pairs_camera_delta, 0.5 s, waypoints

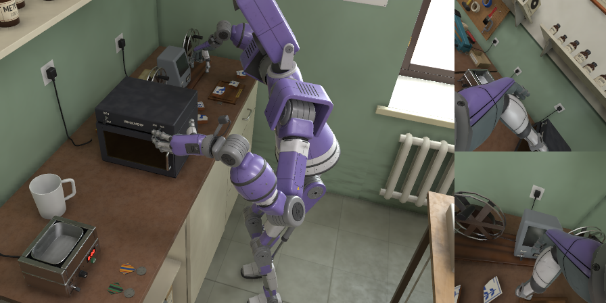R -130 -396 2094, -12 89 45, -80 -35 49, 51, tips 15 1 124, 15 92 125, 6 43 74, -10 40 66. L -159 -69 1311, -41 -45 79, 90 -33 29, 96, tips 15 12 123, 21 -106 124, 4 -106 125, -13 -107 122. Base. Camera 1205, 4 -77 -63

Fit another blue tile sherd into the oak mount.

R: position x=+6 y=+60 z=+3 rotation rx=+0.6 ry=-27.5 rz=-19.0 grip=+1 thumb thumb_x=+0 thumb_y=+0 thumb_z=+0 index index_x=+0 index_y=+0 index_z=+0 middle middle_x=+0 middle_y=+0 middle_z=+0 ring ring_x=+0 ring_y=+0 ring_z=+0 | L: position x=+0 y=+0 z=+0 | base forward=+0 left=+0 turn_left=+0.0
